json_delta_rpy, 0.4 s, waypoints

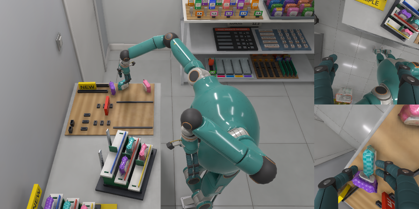R 388 -668 100, 11 -22 -97, -43 87 -24, 39, tips 0 -28 145, 12 27 146, -12 28 147. L 279 324 522, 0 0 -100, 0 -100 0, 126, tips 0 75 145, 12 -74 147, -12 -74 147. Base. Camera 544 954 1543, -16 -67 -73, -97 25 -1

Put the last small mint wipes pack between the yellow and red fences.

{"right": {"position": {"x": 3.9, "y": -1.0, "z": -30.0}, "rotation": {"roll": 0.0, "pitch": 0.0, "yaw": -1.8}, "thumb": {"thumb_x": 0.0, "thumb_y": -0.1, "thumb_z": 0.0}, "index": {"index_x": 0.0, "index_y": 0.1, "index_z": -0.1}, "middle": {"middle_x": 0.0, "middle_y": -0.4, "middle_z": -0.1}}, "left": {"position": {"x": 0.5, "y": 0.3, "z": -0.9}, "rotation": {"roll": 0.1, "pitch": 0.0, "yaw": 0.2}}, "base": {"forward": 0.4, "left": -0.1, "turn_left": 0.0}}
